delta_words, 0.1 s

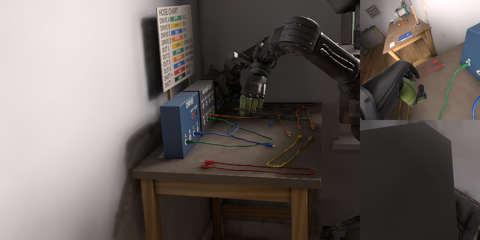R 191 467 1983, -18 98 1, 30 4 95, 0, tips 18 36 104, 26 57 107, 6 44 71, -10 40 63, -21 39 57. L 181 367 1381, -23 97 7, 30 0 95, 9, tips 18 -30 107, 18 -64 108, 7 -43 74, -10 -40 66, -21 -39 59. Base. Camera 504, -2 26 97, 100 7 0

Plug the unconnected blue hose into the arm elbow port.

R left 2 up 1 near 1 tipaway 0t502513494i495487492m500500498r500500498l501500498 L right 0 tipaway 0 open 1t499501499i500500500m500499499r500500500l501500500 B500500500
